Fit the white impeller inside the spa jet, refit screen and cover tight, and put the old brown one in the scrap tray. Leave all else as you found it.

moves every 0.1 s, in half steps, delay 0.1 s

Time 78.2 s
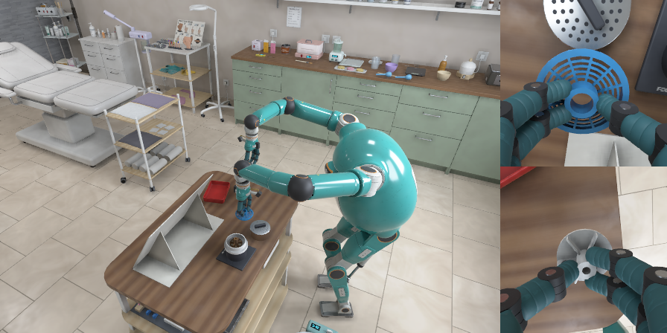C535 R500739597500600501556500583003t500488645i512510646m488508646e549685654 L492754525500600500464500407018t500519645i512482647m488484646e543679471

L519550578e476516552
L517552568
L511550548
L508544528
L503526513
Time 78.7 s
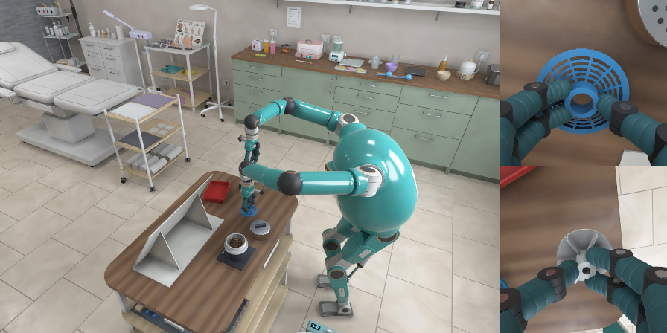C535 R500739597500600500556500583003t500488645i512510646m488508646e549685654 L496767543500600500464500407018t500519645i512482647m488484646e536685485

hold
hold
hold
L498514500500502500500
L498528500
L499528498
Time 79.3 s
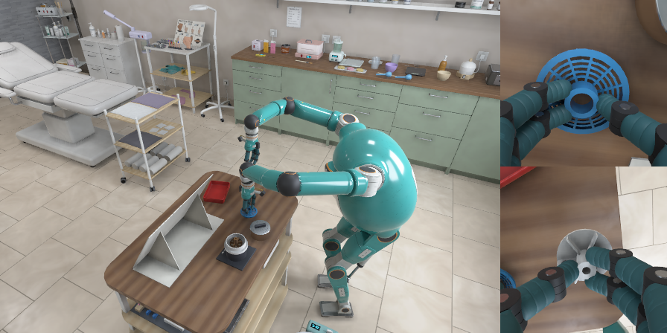C535 R500739597500600500556500583003t500488645i512510646m488508646e549685654 L496770544500600500464500407018t500519645i512482647m488484646e535687486

L499518498
L500510500
L500508500
hold
L500504500
